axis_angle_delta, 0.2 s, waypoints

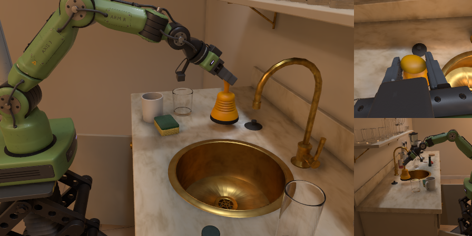R 656 -2 192, 76 14 -63, 18 -98 0, 44. Camera 362 -807 468, 14 88 -45, 99 -16 -1

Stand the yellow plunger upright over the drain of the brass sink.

position: -2.0 -5.3 0.0; rotation: -0.02 0.04 -1.00 1.5; gripper: 3.4
